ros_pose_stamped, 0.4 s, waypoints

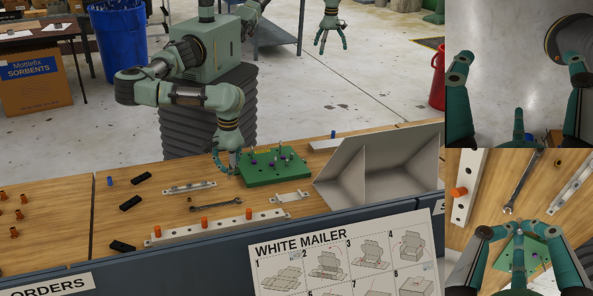R 399 -469 114, 0 0 -100, -72 70 0, 5, tips 0 -9 146, 10 6 146, -10 5 146. L 375 475 235, 0 0 -100, 0 -100 0, 142, tips 0 82 147, 71 -41 147, -71 -41 147. Base. Camera 916 -1309 788, -46 72 -52, 85 52 -3
right_pose: {position: {x: 0.3989, y: -0.4693, z: 0.1139}, orientation: {x: 0.389, y: -0.921, z: -0.001, w: 0.001}}
right_gripper: {position: 0.0055}
right_thumb: {thumb_x: 0.0000, thumb_y: -0.0091, thumb_z: 0.1458}
right_index: {index_x: 0.0104, index_y: 0.0057, index_z: 0.1460}
right_middle: {middle_x: -0.0099, middle_y: 0.0052, middle_z: 0.1461}
left_pose: {position: {x: 0.3751, y: 0.4754, z: 0.2348}, orientation: {x: -1.000, y: 0.000, z: 0.001, w: 0.000}}
left_gripper: {position: 0.1421}
left_thumb: {thumb_x: 0.0000, thumb_y: 0.0820, thumb_z: 0.1466}
left_index: {index_x: 0.0711, index_y: -0.0410, index_z: 0.1465}
left_middle: {middle_x: -0.0711, middle_y: -0.0410, middle_z: 0.1465}
base: {forward: 0.0000, left: 0.0000, turn_left: 0.000}

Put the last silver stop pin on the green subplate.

right_pose: {position: {x: 0.4276, y: -0.3104, z: 0.1189}, orientation: {x: 0.389, y: -0.921, z: -0.004, w: 0.000}}
right_gripper: {position: 0.0093}
right_thumb: {thumb_x: 0.0000, thumb_y: 0.0080, thumb_z: 0.1354}
right_index: {index_x: -0.0135, index_y: -0.0066, index_z: 0.1290}
right_middle: {middle_x: 0.0140, middle_y: -0.0061, middle_z: 0.1291}
left_pose: {position: {x: 0.3752, y: 0.4762, z: 0.2345}, orientation: {x: -1.000, y: 0.000, z: 0.000, w: 0.000}}
base: {forward: -0.0001, left: 0.0001, turn_left: 0.000}
